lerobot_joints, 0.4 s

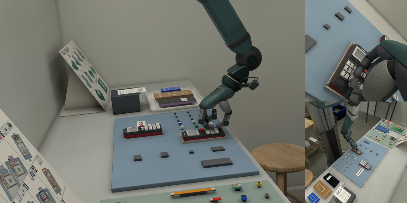R joints -6 95 114 -66 2, 373 50 833, 0 3 -100, 100 7 1, 1, tips 18 34 106, 19 55 108, 7 45 62. Torso joints 951. Camera 462 1191 1249, 8 -96 -26, -99 -5 -9
{"j1.pos": -6.0, "j2.pos": 94.5, "j3.pos": 113.6, "j4.pos": -65.5, "j5.pos": 2.4, "grip.pos": 1, "thumb_x.pos": 18.0, "thumb_y.pos": 34.1, "thumb_z.pos": 106.4, "index_x.pos": 18.7, "index_y.pos": 54.9, "index_z.pos": 107.8, "middle_x.pos": 6.9, "middle_y.pos": 44.6, "middle_z.pos": 62.4, "t1.pos": 950.7}

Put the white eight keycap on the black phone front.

{"j1.pos": -6.1, "j2.pos": 94.8, "j3.pos": 113.4, "j4.pos": -65.5, "j5.pos": 2.5, "grip.pos": 0, "thumb_x.pos": 17.5, "thumb_y.pos": 35.1, "thumb_z.pos": 105.9, "index_x.pos": 19.2, "index_y.pos": 52.9, "index_z.pos": 107.3, "middle_x.pos": 6.9, "middle_y.pos": 44.7, "middle_z.pos": 62.4, "t1.pos": 950.8}
